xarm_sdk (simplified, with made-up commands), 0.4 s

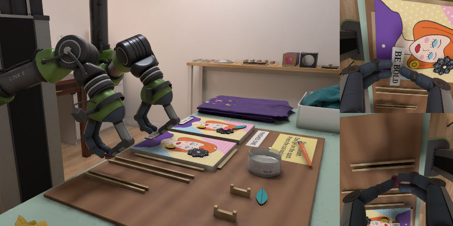R 376 -111 834, 0 0 -100, -100 -2 0, 5, tips 0 -12 128, 12 10 130, -12 10 130. L 387 78 835, 0 0 -100, 100 1 0, 12, tips 0 14 128, 12 -16 130, -12 -16 130. Base. Camera 807 -587 1101, -48 84 -25, 87 50 0
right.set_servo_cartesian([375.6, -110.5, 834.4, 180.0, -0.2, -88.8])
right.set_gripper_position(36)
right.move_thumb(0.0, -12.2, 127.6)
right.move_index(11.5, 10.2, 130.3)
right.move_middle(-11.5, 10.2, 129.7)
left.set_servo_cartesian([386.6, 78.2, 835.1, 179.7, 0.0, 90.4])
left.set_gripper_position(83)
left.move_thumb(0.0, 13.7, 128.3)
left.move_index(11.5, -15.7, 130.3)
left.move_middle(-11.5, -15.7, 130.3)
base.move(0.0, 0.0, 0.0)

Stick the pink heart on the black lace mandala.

right.set_servo_cartesian([440.6, -22.6, 834.8, 180.0, -0.1, -88.8])
right.set_gripper_position(0)
right.move_thumb(0.0, -5.2, 123.4)
right.move_index(11.5, 3.5, 126.4)
right.move_middle(-11.5, 4.5, 126.9)
left.set_servo_cartesian([353.4, 116.0, 818.9, 179.9, -0.2, 90.4])
left.set_gripper_position(0)
left.move_thumb(0.0, 6.3, 123.9)
left.move_index(11.5, -10.2, 127.6)
left.move_middle(-11.5, -10.2, 127.6)
